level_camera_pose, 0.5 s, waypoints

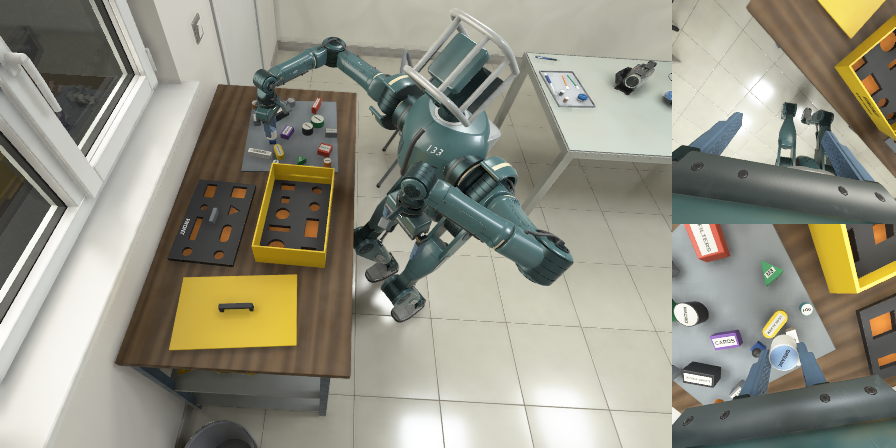R -204 964 1098, 0 100 0, -30 0 -95, 37. L 194 784 517, 0 100 0, -49 0 87, 110. Base. Camera 1107, 3 82 57, 100 -4 0
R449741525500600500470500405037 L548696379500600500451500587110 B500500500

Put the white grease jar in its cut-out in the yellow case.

R476739484500600499470499405032 L549696379
